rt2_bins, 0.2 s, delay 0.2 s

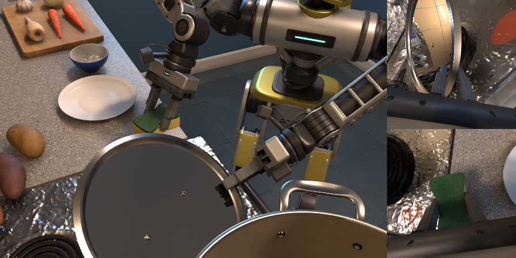R 416 -288 67, 45 -22 -87, -45 -89 0, 46. L 533 -87 47, 58 -69 -44, -59 1 -81, 18. Camera 1063 -9 638, -73 -22 -65, -31 95 3

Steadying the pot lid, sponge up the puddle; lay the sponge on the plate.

0 136 145 124 128 128 158 153 128 128 128 128 128 128 225
